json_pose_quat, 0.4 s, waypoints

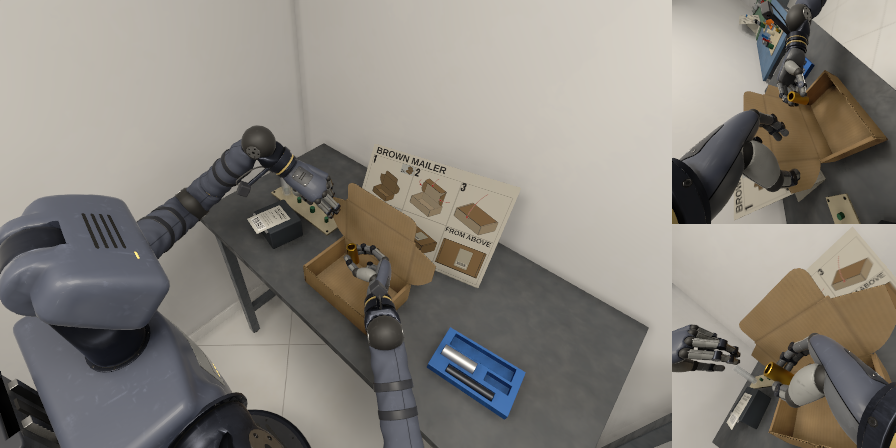R 521 -7 191, 6 98 -16, 100 -6 4, 21, tips 15 30 124, 23 65 125, 6 66 124, -10 42 56, -21 41 51. L 538 125 255, 42 5 -91, -14 99 -1, 54, tips 15 -12 124, 23 -82 125, 7 -82 125, -10 -41 66, -21 -40 58. Base. Camera 99 -370 865, 49 50 -71, 70 -71 -1
{"right": {"position": [0.521, -0.007, 0.191], "rotation": [0.434, -0.546, -0.532, -0.480], "gripper": 0.021, "thumb": [0.015, 0.030, 0.124], "index": [0.023, 0.065, 0.125], "middle": [0.006, 0.066, 0.124], "ring": [-0.010, 0.042, 0.056], "little": [-0.021, 0.041, 0.051]}, "left": {"position": [0.538, 0.125, 0.255], "rotation": [0.216, -0.069, 0.974, 0.013], "gripper": 0.054, "thumb": [0.015, -0.012, 0.124], "index": [0.023, -0.082, 0.125], "middle": [0.007, -0.082, 0.125], "ring": [-0.010, -0.041, 0.066], "little": [-0.021, -0.040, 0.058]}, "base": [0.000, 0.000, 0.000]}

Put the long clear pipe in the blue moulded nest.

{"right": {"position": [0.540, -0.151, 0.146], "rotation": [0.315, -0.616, -0.635, -0.344], "gripper": 0.006, "thumb": [0.016, 0.039, 0.121], "index": [0.023, 0.061, 0.123], "middle": [0.006, 0.062, 0.123], "ring": [-0.010, 0.042, 0.057], "little": [-0.021, 0.041, 0.052]}, "left": {"position": [0.596, 0.265, 0.228], "rotation": [0.211, -0.204, 0.955, 0.043], "gripper": 0.055, "ring": [-0.010, -0.040, 0.065], "little": [-0.021, -0.039, 0.060]}}
